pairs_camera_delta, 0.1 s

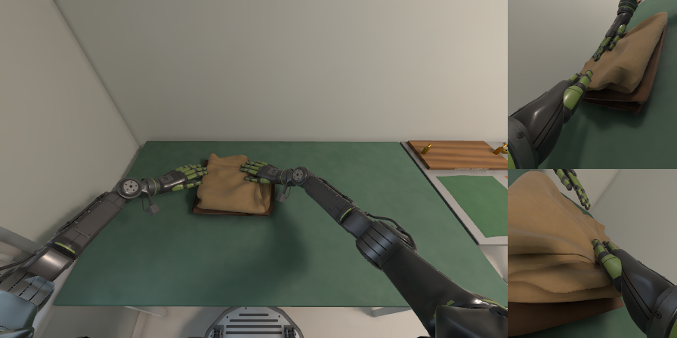R 23 68 819, -28 48 83, -78 -62 10, 30, tips 55 104 74, 27 144 96, 4 154 102, -18 145 97, -40 123 85. L -252 86 756, 23 45 86, -68 71 -19, 27, tips 55 -104 74, 26 -142 98, 4 -150 105, -18 -145 97, -40 -123 85. Base. Head 0 48. Camera 1407, 0 -67 -74

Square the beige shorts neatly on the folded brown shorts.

R: position x=+1 y=+4 z=+4 rotation rx=-0.6 ry=+0.5 rz=-0.5 grip=-3 thumb thumb_x=-1 thumb_y=+0 thumb_z=+0 index index_x=+0 index_y=-4 index_z=+4 middle middle_x=-1 middle_y=-2 middle_z=+2 ring ring_x=+0 ring_y=-2 ring_z=+3 little little_x=+0 little_y=+0 little_z=+0 | L: position x=+12 y=-20 z=+5 rotation rx=-0.4 ry=-0.3 rz=+0.3 grip=+2 thumb thumb_x=+0 thumb_y=+0 thumb_z=+0 index index_x=+0 index_y=-1 index_z=-1 middle middle_x=+0 middle_y=-2 middle_z=-4 ring ring_x=+0 ring_y=+1 ring_z=+1 little little_x=+0 little_y=+0 little_z=+0 | base forward=+0 left=+0 turn_left=+0.0
